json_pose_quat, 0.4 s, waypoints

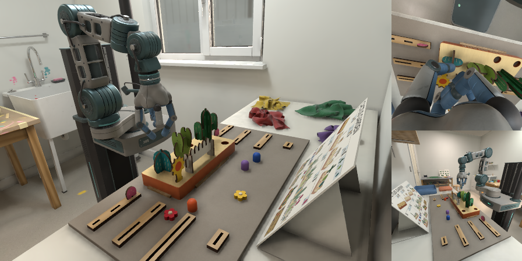R 388 -122 180, 1 3 -100, 49 87 2, 17, tips 0 -18 158, -23 0 96, 0 18 158, 16 0 125. Base. Camera 936 -580 477, -60 70 -39, 77 63 -6
{"arm": {"position": [0.388, -0.122, 0.180], "rotation": [0.000, -0.254, -0.967, -0.013], "gripper": 0.017, "thumb": [0.000, -0.018, 0.158], "index": [-0.023, 0.000, 0.096], "middle": [0.000, 0.018, 0.158], "ring": [0.016, 0.000, 0.125]}, "base": [0.000, 0.000, 0.000]}

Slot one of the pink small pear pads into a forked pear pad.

{"arm": {"position": [0.387, -0.194, 0.153], "rotation": [0.001, -0.469, -0.883, -0.004], "index": [-0.023, 0.000, 0.099], "ring": [0.020, 0.000, 0.121]}}
